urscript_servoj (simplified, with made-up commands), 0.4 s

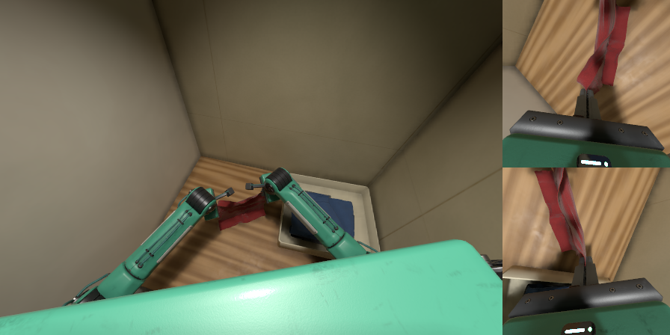R joints 12 17 -31 102 16 -82 -66, 547 -131 174, 34 13 -93, 93 13 36, 2. L joints 16 20 -46 105 12 -83 -35, 514 87 174, 37 -7 -93, -93 -13 -36, 2. Torso joints 922. Base. Head -9 52. Camera 130 -12 906, 61 -9 -79, -15 -99 0
right: servoj([0.2027, 0.2897, -0.5386, 1.7765, 0.2781, -1.4267, -1.1444])
right: rq_move(251)
left: servoj([0.2753, 0.3506, -0.8063, 1.8288, 0.2109, -1.4467, -0.6026])
left: rq_move(251)
set_torso([0.922])
set_base([0.000, 0.000, 0.0000])
set_head([-0.1506, 0.9019])

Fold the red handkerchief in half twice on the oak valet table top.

right: servoj([0.2828, 0.2456, -0.5519, 1.5805, 0.2986, -1.3520, -1.1821])
right: rq_move(244)
left: servoj([0.3299, 0.3196, -0.7959, 1.6538, 0.2582, -1.3542, -0.6554])
left: rq_move(255)
set_base([0.000, 0.000, 0.0002])
set_head([-0.1488, 0.9048])
